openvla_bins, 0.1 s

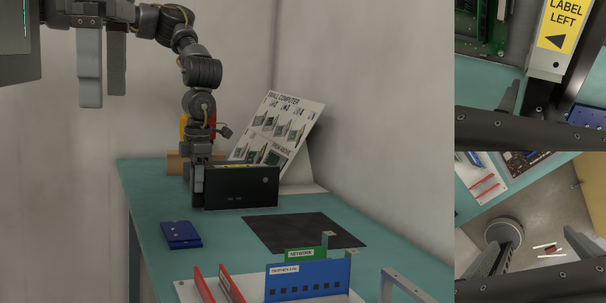R -131 -66 507, -4 98 22, 3 22 -98, 110. L -79 86 1212, -4 98 22, 30 22 -93, 36. Base. Camera 411, 4 -98 -21

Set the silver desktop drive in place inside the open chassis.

128 128 128 128 128 128 255 126 127 127 128 128 128 95 128 128 128
